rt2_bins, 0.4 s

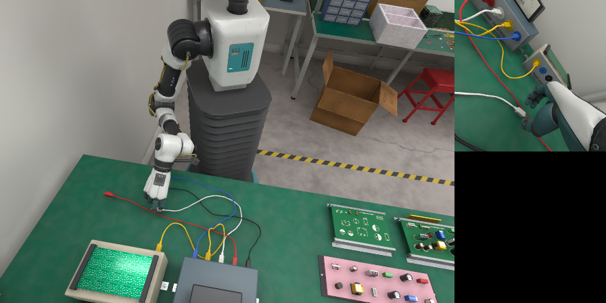R 359 -366 57, -3 -22 -98, 94 -35 5, 28, tips 15 25 124, 24 68 125, 6 68 125, -10 40 66, -22 39 60. Base. Camera 791 -306 870, -57 24 -78, 29 95 8

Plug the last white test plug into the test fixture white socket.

0 136 134 114 128 128 126 181 128 128 128 128 128 128 128 128 128 128 128 128 128 128 128 128 128 128
